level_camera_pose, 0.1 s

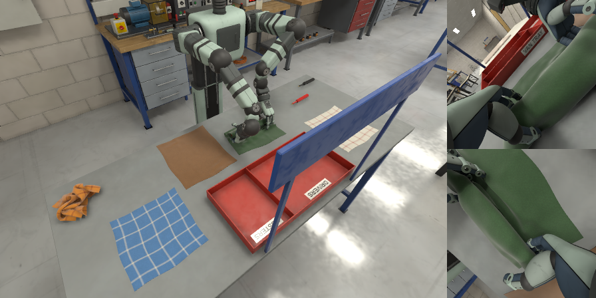R 43 724 827, -47 22 86, 12 97 -19, 40, tips 13 13 105, 18 65 106, 4 65 105, -10 66 102. L 197 751 907, -9 99 -6, -50 0 87, 40, tips 13 -8 104, 17 -77 107, 3 -44 107, -10 -55 102. Base. Camera 770, -1 72 69, 100 1 0
R511681457453522586512597481040t500500500i500500500m500500500r500500500 L549688477491599494450500587040t500500500i500500500m500500500r500500500 B500500500

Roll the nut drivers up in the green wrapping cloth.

Ri500500499m500501500 L549688477491599494450500586025t501488499i500499500m501509496
